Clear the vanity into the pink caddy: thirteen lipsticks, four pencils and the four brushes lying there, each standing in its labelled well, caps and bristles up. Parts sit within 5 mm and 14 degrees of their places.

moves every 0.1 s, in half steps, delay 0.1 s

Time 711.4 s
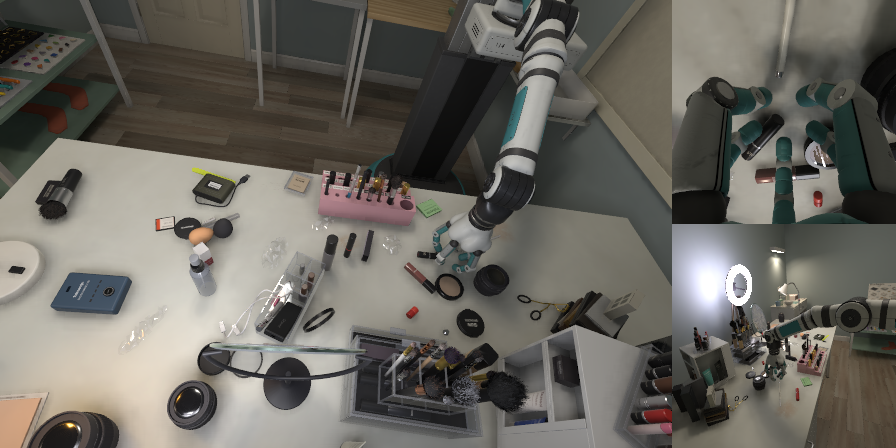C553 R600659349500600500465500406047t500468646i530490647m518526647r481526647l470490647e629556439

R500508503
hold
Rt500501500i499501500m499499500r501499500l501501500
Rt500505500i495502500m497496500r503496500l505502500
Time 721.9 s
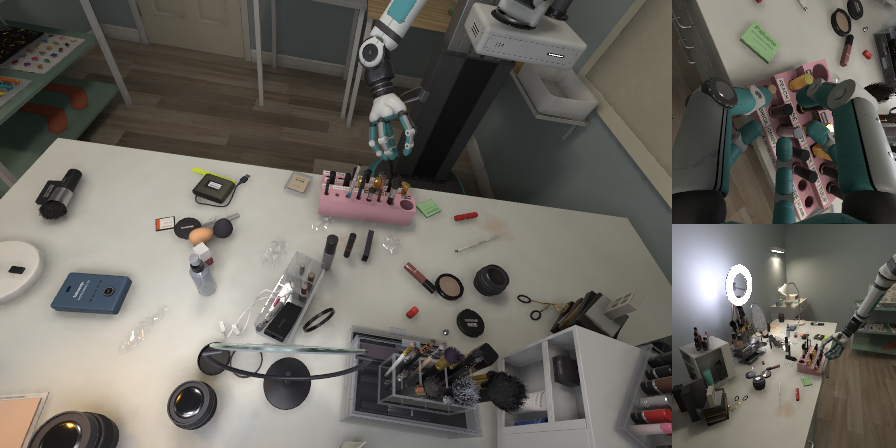C553 R568633413539572442411513457048t500468646i530490647m519526646r482526647l470490647e593506482

R616520505534436535500
R615516504530434540500
R616512499526430542500
R614508485519428542500
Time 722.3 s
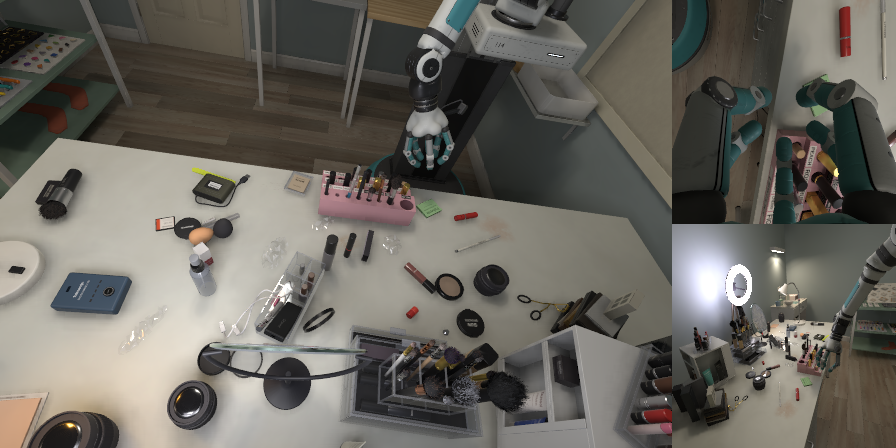C553 R593639415534592481438507422048t500468646i530490647m519526646r482526647l470490647e610497471

R609506472512430541500
R604510455504440535500
R598518443498452526500
R581532439498468516500
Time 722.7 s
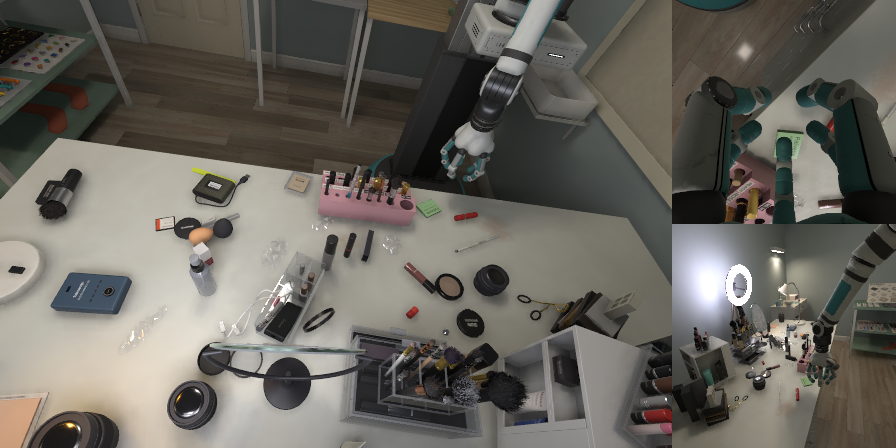C553 R616641410508600501483502401048t500468646i530490647m519526646r482526647l470490647e632494461

R565540441498486506500
R546536455499496502500
R532526471
R515514486
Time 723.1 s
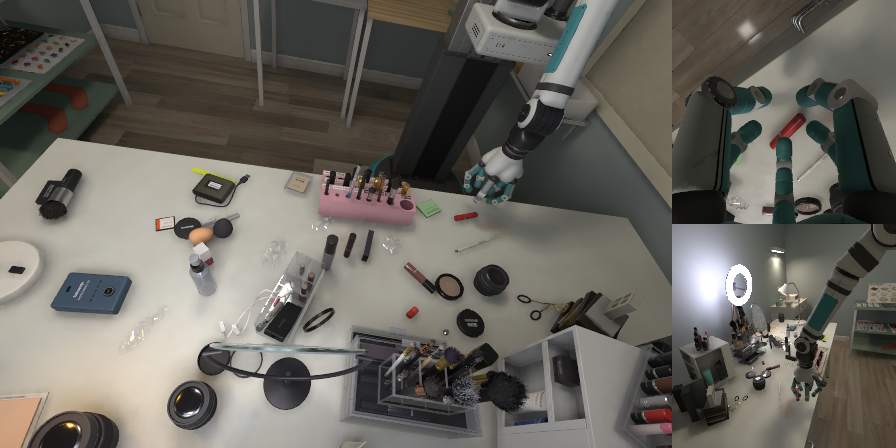C553 R631649397500600501498501400048t500468646i530490647m519526646r482526647l470490647e643501452

hold
hold
hold
hold
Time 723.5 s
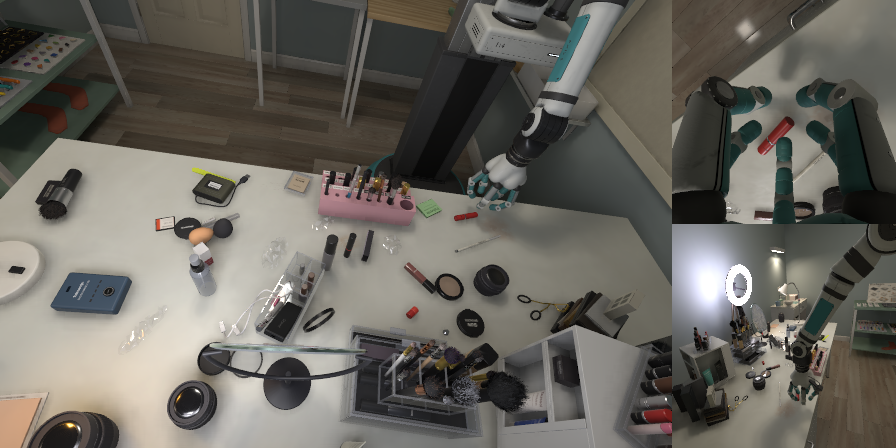C553 R634651395500600500498500400048t500468646i530490647m519526646r482526647l470490647e644503450

hold
R496498502
hold
hold
hold
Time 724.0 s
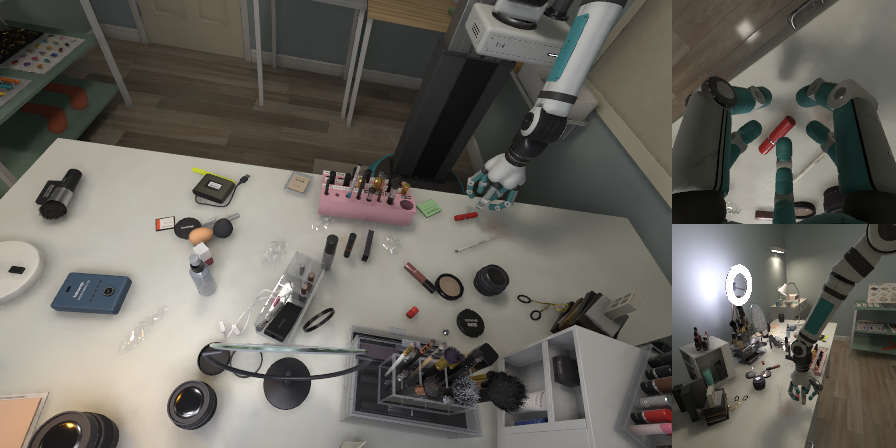C553 R633651395500600500498500400048t500468646i530490647m519526646r482526647l470490647e643503450

R498504483
R498512466498498499500
R500524470
R500536483
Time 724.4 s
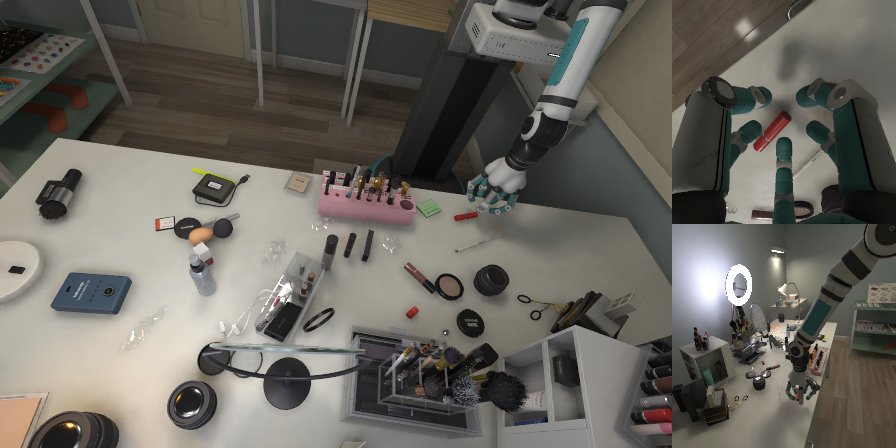C553 R633652391500600500499500400048t500468646i530490647m519526646r482526647l470490647e643506449

R498538493
R498532499
R499518502
hold
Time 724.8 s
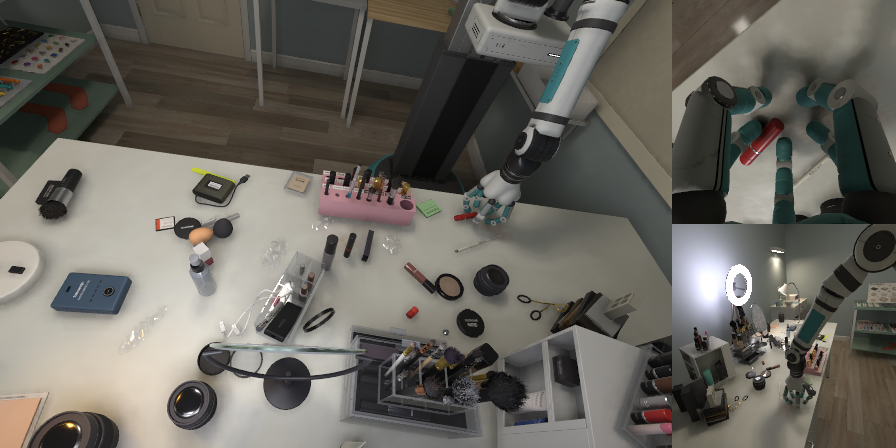C553 R633661388500600500499500400048t500468646i530490647m519526646r482526647l470490647e643513445

Rt500503500i497501500m498497500r502497500l503502500
Rt500507500i493502500m496495500r504494500l507503500
Rt500510500i490503500m494492500r506492500l510504500
Rt500511500i489503500m493491500r507491500l511504500
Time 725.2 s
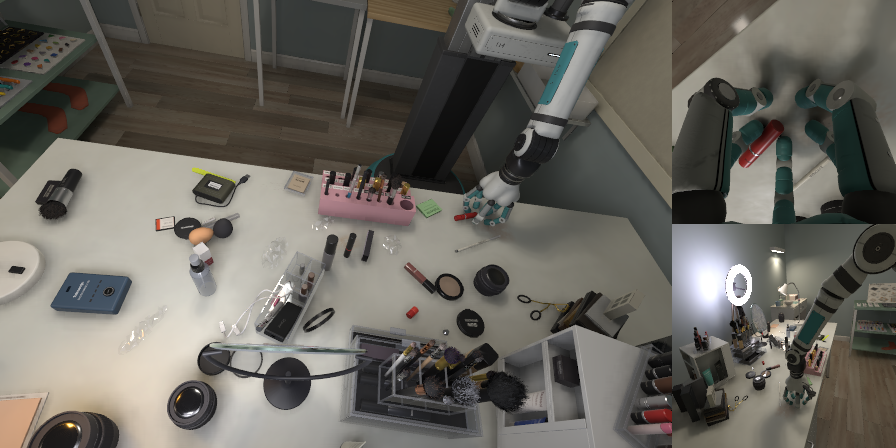C553 R633661388500600500499500400042t500471646i528491647m517524647r483523647l472491647e643513444

Rt500500499i499500499m499499499r501499499l501501499
Rt500500498i497501497m498498497r502496497l504502497
Rt500502497i494502495m497495495r503493494l507504494
Rm496494496r504492495l508504495
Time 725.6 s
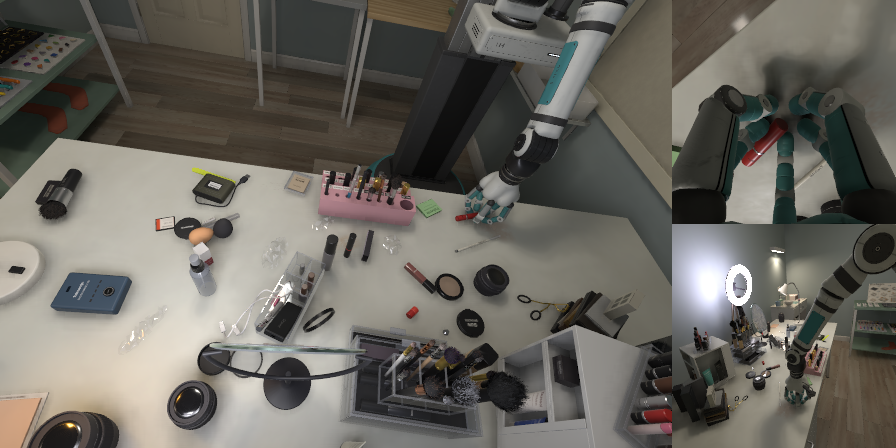C553 R633661388500600500499500400029t500477646i521493645m513518645r488520646l478492646e643513444

Rt500505498i494502497m496494497r504491496l508505496
Rm498497499
hold
Rr500493498
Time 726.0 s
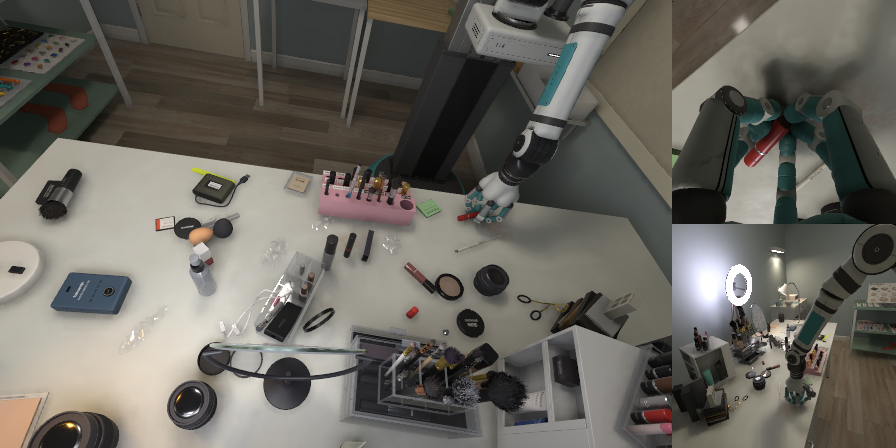C553 R633661388500600500499500400018t500482643i513495641m509512642r493517643l483491643e643514444

R499498502
hold
hold
hold
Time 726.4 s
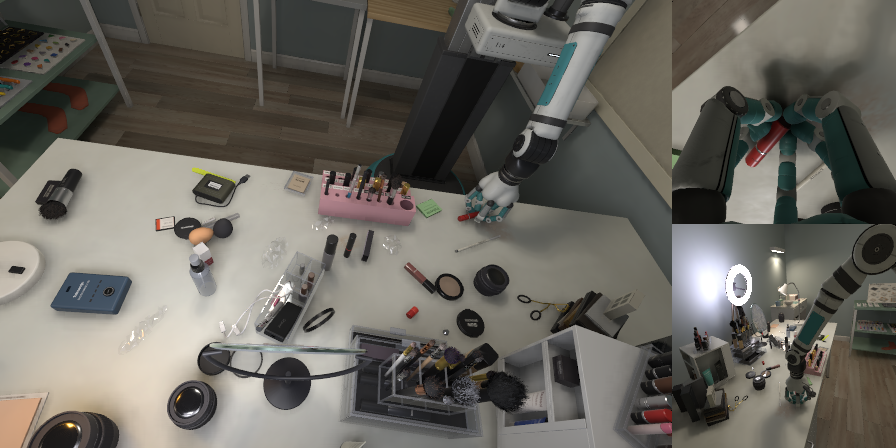C553 R633661388500600500499500400017t500483643i513496641m509512642r494516643l483490644e643514444

R499484502
R497466500
R488456503
R476452509
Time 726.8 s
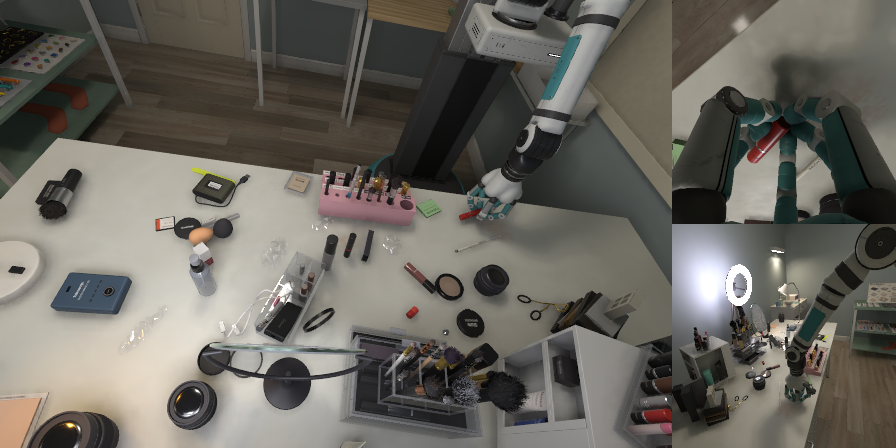C553 R633657388500600500499500400017t500483643i513496641m509511642r494516643l483490644e643511446

R451442515500502497500
R428434523498506496500
R411438535495522486500
R400444543491542476500r499494498
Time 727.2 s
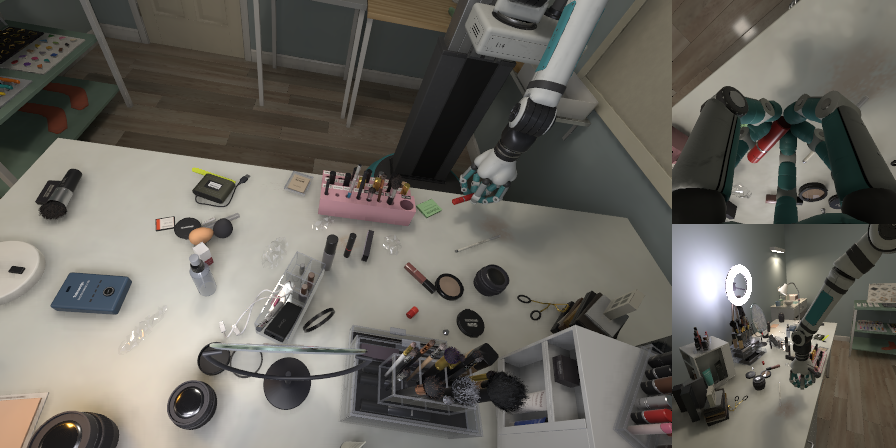C553 R620644392503600498495498400017t500483643i513496641m509511642r494516643l483490644e638502452

R393450542482558467500
R392454537475566464500
R390458530471568466500
R388462523470570467500
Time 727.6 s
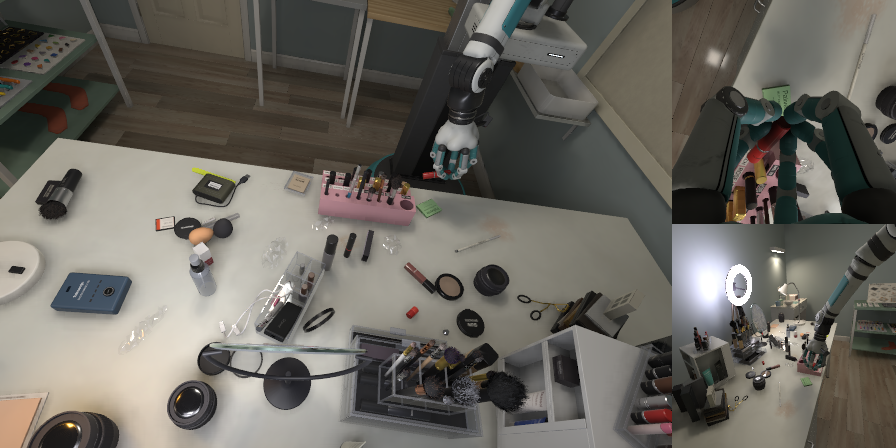C553 R597633400523595477450491414017t500483643i513496641m509511642r494516643l483490644e621495466

R387466517468570466500
R388472513468568463500
R384476508464566458500
R385482503460564453500
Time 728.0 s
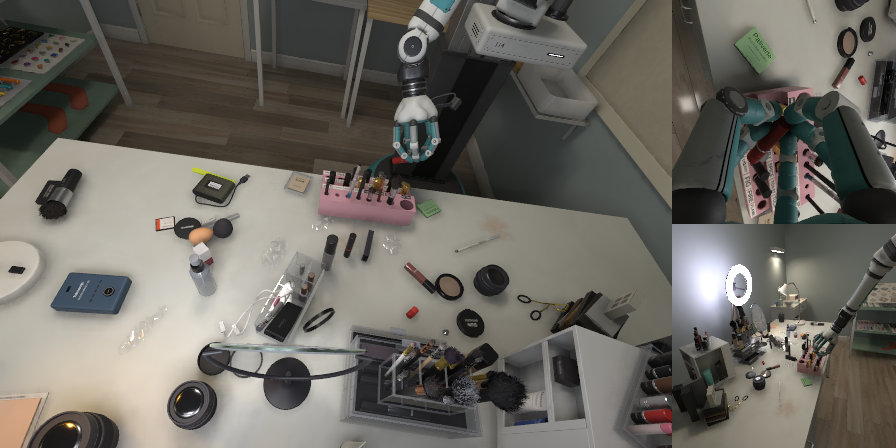C553 R572626402526577442412495453017t500483643i513496641m509511642r494516643l483490644e606496477

R386488502457558450500
R389492504456552452500
R390496510454544458500
R391502515458538466500
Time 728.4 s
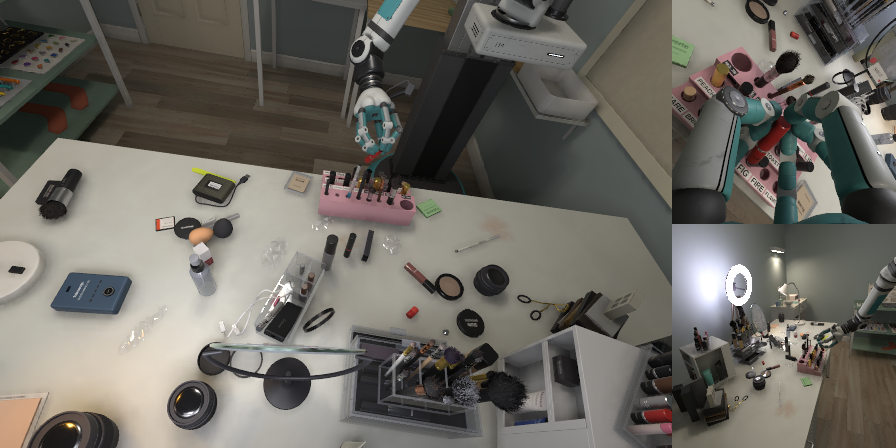C553 R546623402518545413403522491017t500483643i513496641m509511642r494516643l483490644e589510485

R405516513468528476500
R424528508478518486500
R446538499488510493500
R465544494
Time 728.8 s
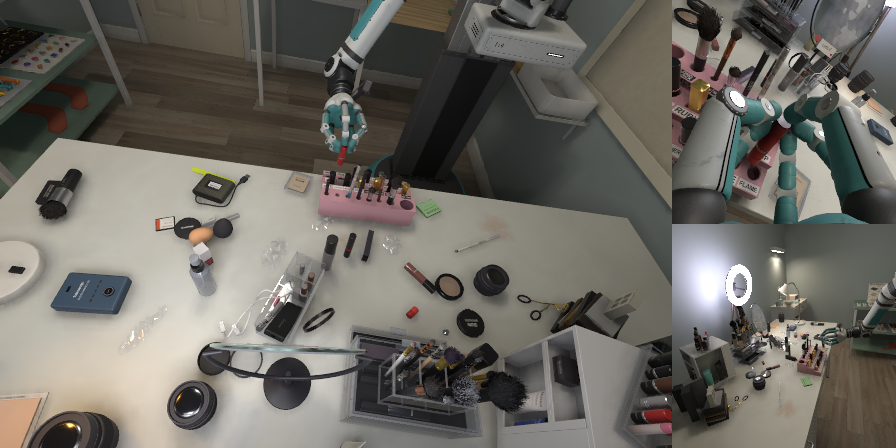C553 R525627404507523403407537502017t500483643i513496641m509511642r494516643l483490644e578529489

R479542494
R490536500
R499520502
hold
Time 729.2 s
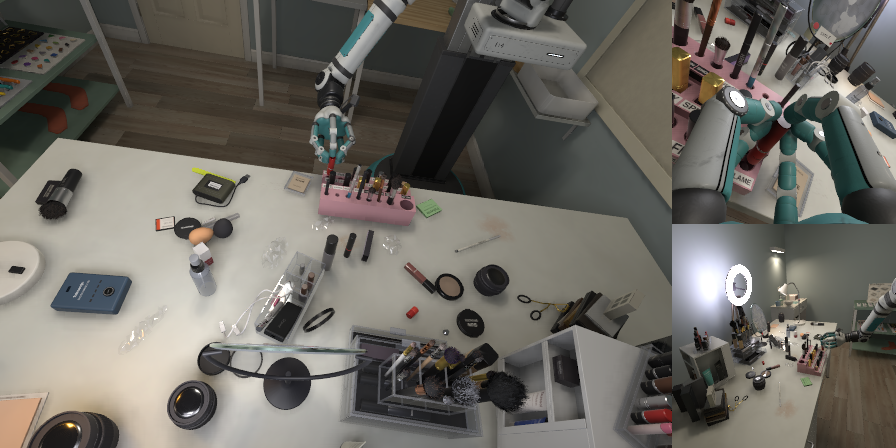C553 R520636403506522403407537503017t500483643i513496641m509511642r494516643l483490644e576542489

R502498501
hold
R503500502
R505510504500498503500
R506520502502498504500
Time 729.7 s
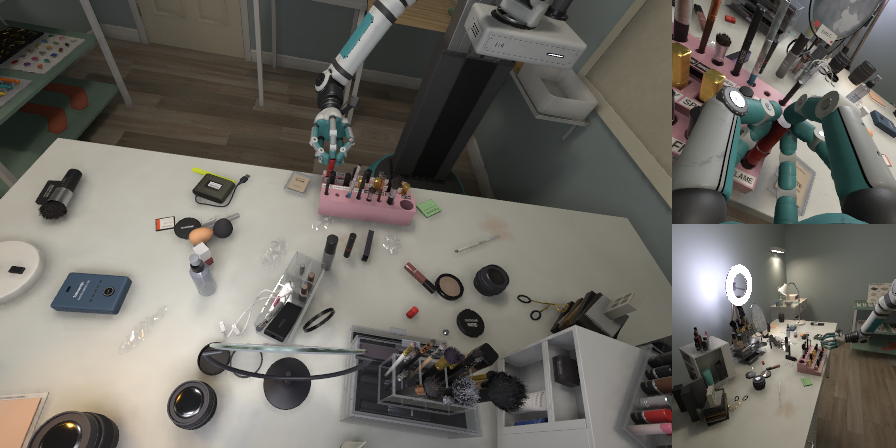C553 R520636403506523403407537503017t500483643i513496641m509511642r494516643l483490644e575543489

R506518499
R505508496
R504504495
R501504496
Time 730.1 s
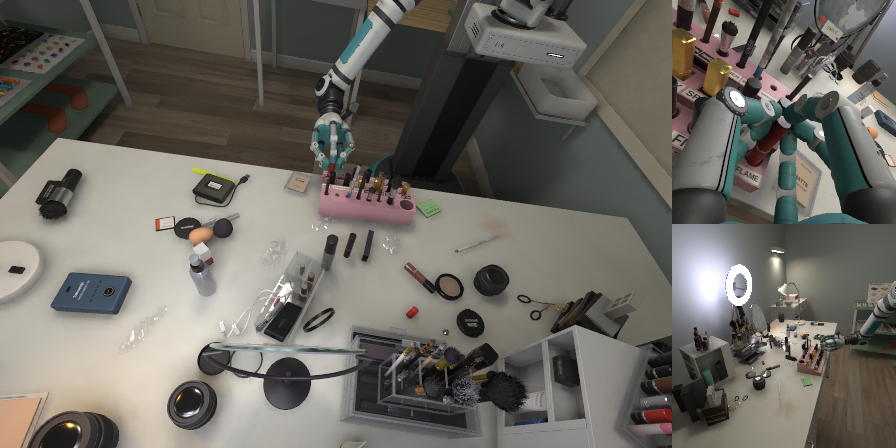C553 R521640403507524403407536502017t500483643i513496641m509511642r494516643l483490644e575546488

R503504500502500501500
R504504505506500502500
R502504511512500501500
R499504514517500500500
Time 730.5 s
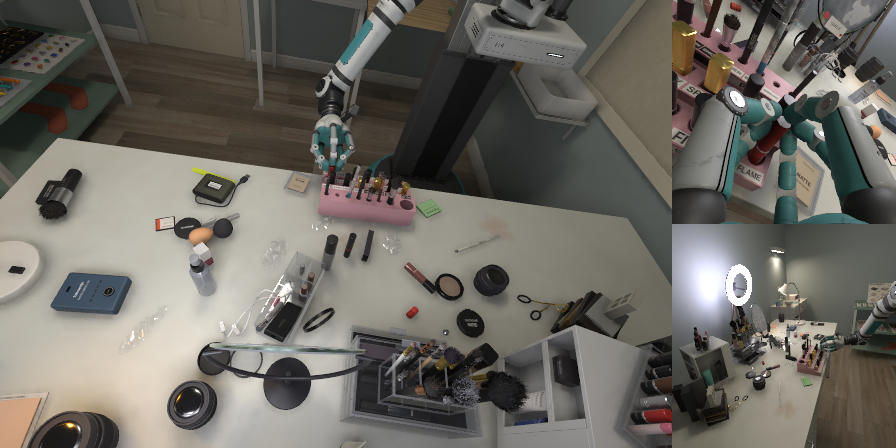C553 R521642403506527404406535503017t500483643i513496641m509511642r494516643l483490644e575546488

R500502510519500502500
R502504507519500502500
R503508502514498501500
R502514501512498501500
